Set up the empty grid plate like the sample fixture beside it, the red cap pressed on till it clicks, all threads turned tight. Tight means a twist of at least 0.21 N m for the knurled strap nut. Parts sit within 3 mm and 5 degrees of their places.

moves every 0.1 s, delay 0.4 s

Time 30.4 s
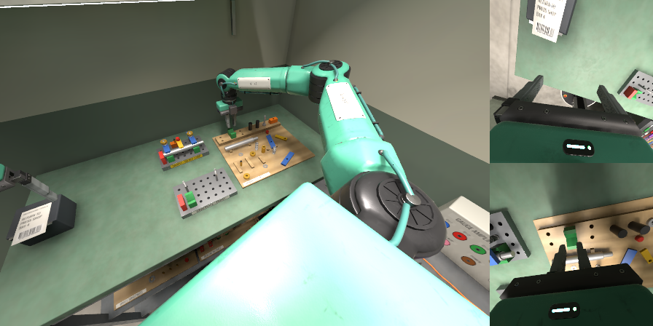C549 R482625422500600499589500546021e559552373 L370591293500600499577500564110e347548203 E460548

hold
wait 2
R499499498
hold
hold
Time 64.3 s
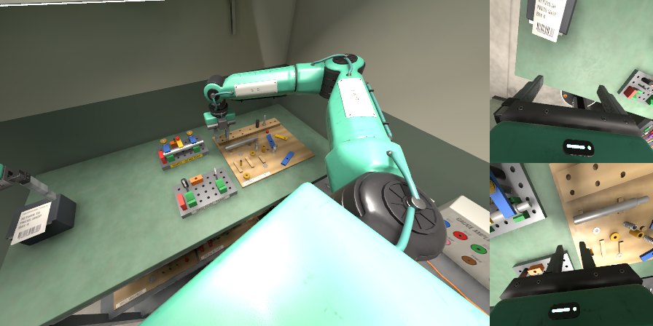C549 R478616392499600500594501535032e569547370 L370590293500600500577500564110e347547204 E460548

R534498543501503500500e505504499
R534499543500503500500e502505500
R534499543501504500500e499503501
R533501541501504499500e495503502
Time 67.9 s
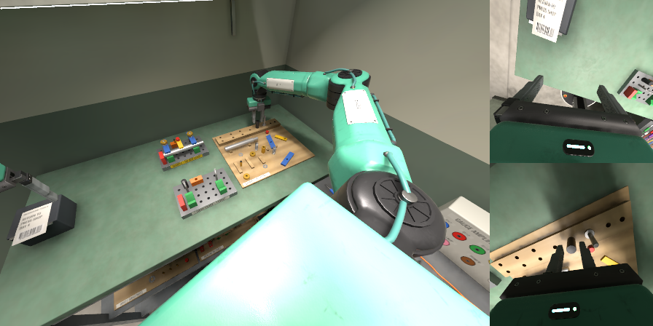C549 R515631440500600499597501523032e574556369 L370591293500600499577500564110e347548203 E460548

hold
hold
R500498498501500500468
hold
hold
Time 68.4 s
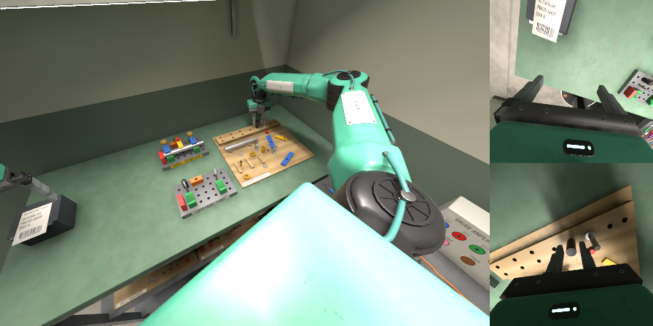C549 R515632440500600499597501523032e574556370 L370591293500600499577500564110e347548203 E460548

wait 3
R500494499
R500485499
R498477494
R493474487
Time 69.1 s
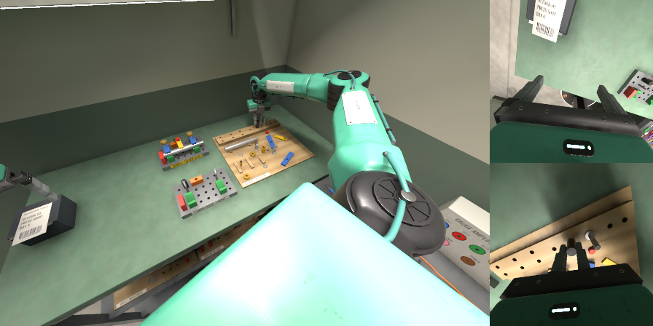C549 R515632440500600500597500523019e574556370 L370591293500600499577500564110e347548203 E460548

R486477475500499500500e505490498
R478484462499497500500e506491497
R474490454499495500500e506493497
R472494450500495500500
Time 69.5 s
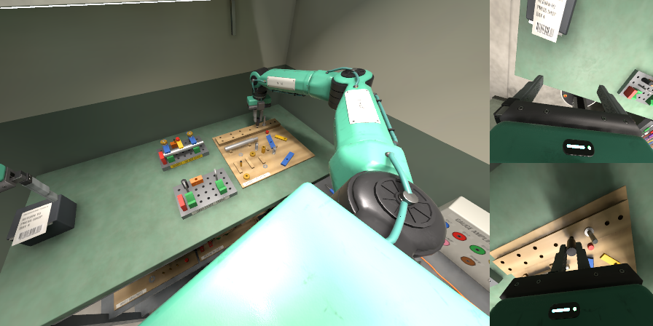C549 R514625438500600500597500523019e576554369 L370591293500600499577500564110e347548203 E460548

R471495450500495500500
R471498449499496500500
R471498450499496500500
R471498450500496500500e488495504
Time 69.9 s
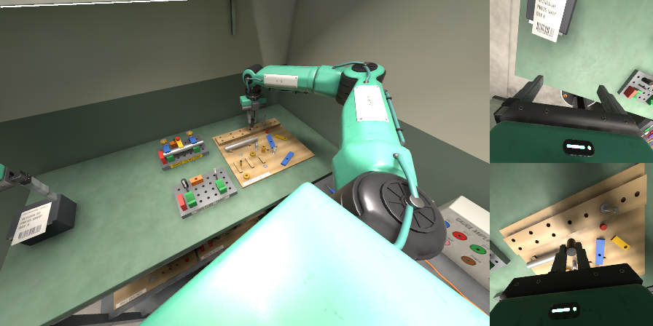C549 R504620421500600500596500528019e580550367 L370591293500600499577500564110e347548204 E460548

R471498450500495500500
R471497449499495500500
R471497449499496500500
R471497450500496501500
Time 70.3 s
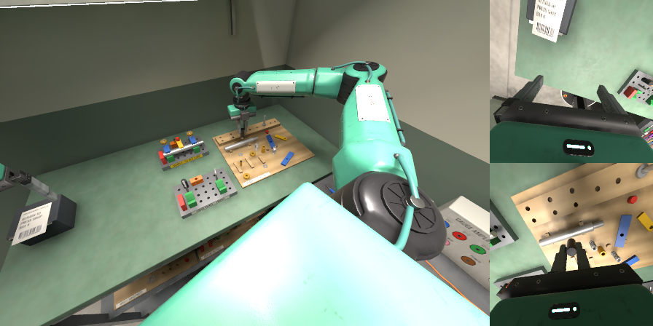C549 R492619401500600500594500534019e578549368 L370591293500600499577500564110e347548204 E460548

R472499451500495501500e474494506
R472500450500495500500
R473503453500495500500
R475508457499496500500
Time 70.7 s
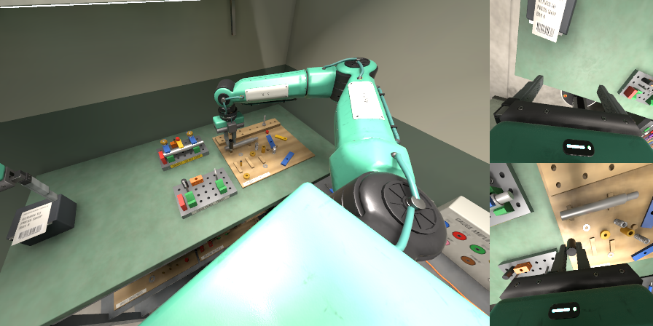C549 R480619380500600500592500540019e571548370 L370591293500600499577500564110e347548204 E460548

R482513468
R491514482
R498511494
hold
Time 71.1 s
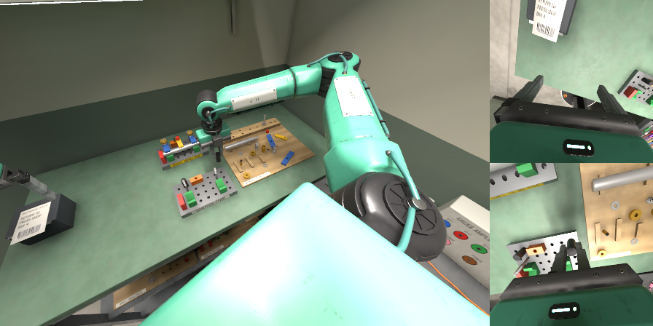C549 R469620361500600500589500546019e559546373 L370590293500600499577500564110e347547204 E460548

hold
hold
R500499499
hold
